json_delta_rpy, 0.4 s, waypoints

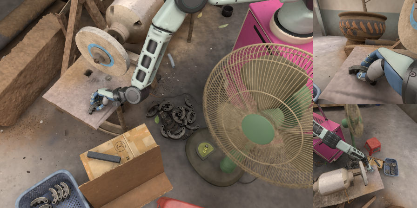R 1132 -29 404, 66 18 -73, 49 -84 24, 23, tips 13 21 104, 18 54 105, 3 58 106, -11 55 102, -23 52 92. Camera 1014 559 1362, -13 -48 -87, -97 24 1

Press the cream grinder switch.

{"arm": {"position": {"x": 0.2, "y": -0.1, "z": 2.2}, "grip": 0.37, "thumb": {"thumb_x": 0.0, "thumb_y": -5.6, "thumb_z": 0.0}, "index": {"index_x": 0.0, "index_y": 9.1, "index_z": 0.0}, "middle": {"middle_x": 0.0, "middle_y": 5.7, "middle_z": -1.0}, "ring": {"ring_x": 0.0, "ring_y": 8.5, "ring_z": 0.0}, "little": {"little_x": 0.0, "little_y": 12.7, "little_z": 0.0}}}
